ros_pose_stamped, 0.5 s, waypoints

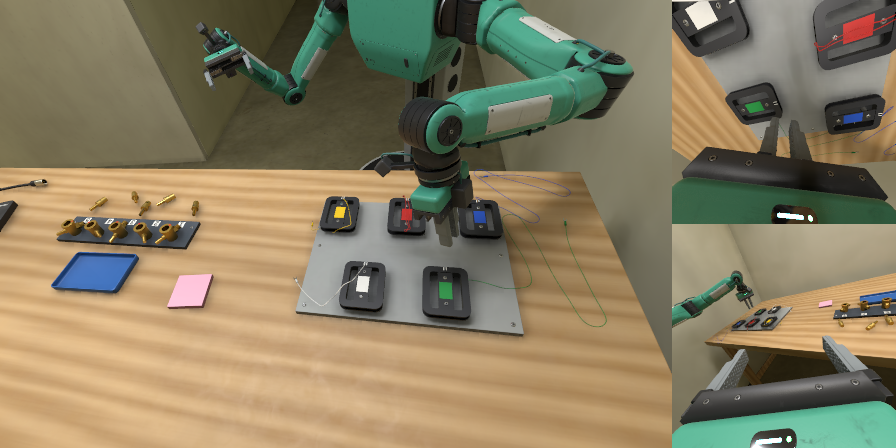R 574 -231 184, 40 90 -16, 90 -42 -15, 110. L 635 545 108, 0 27 -96, -99 -14 -4, 16. Camera 1005 724 586, -40 -55 -74, -71 70 -13
right_pose: {position: {x: 0.5743, y: -0.2311, z: 0.1844}, orientation: {x: -0.665, y: -0.367, z: -0.516, w: 0.395}}
right_gripper: {position: 0.1100}
left_pose: {position: {x: 0.6353, y: 0.5452, z: 0.1081}, orientation: {x: -0.748, y: 0.650, z: 0.089, w: 0.101}}
left_gripper: {position: 0.0160}

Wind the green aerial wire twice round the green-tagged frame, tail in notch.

right_pose: {position: {x: 0.5741, y: -0.2306, z: 0.1846}, orientation: {x: -0.665, y: -0.367, z: -0.516, w: 0.395}}
left_pose: {position: {x: 0.5203, y: 0.6144, z: 0.0763}, orientation: {x: -0.527, y: 0.839, z: 0.120, w: 0.062}}
